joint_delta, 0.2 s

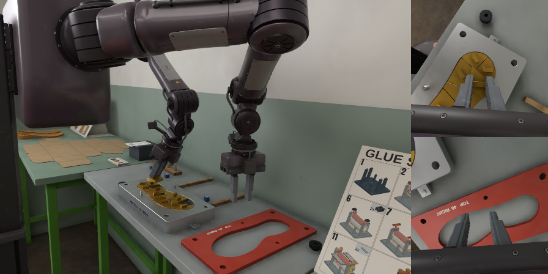R joints 101 52 -123 110 -65 -2 75, 429 -246 94, 0 0 -100, 95 -32 0, 31. L joints 100 -4 -128 96 -76 20 117, 349 85 83, -19 43 -88, 91 41 0, 19. Torso joints 823. Base. Camera -118 -775 399, 61 77 -19, 79 -61 3

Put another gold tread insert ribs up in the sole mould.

L500501499499500499498481 B500500500
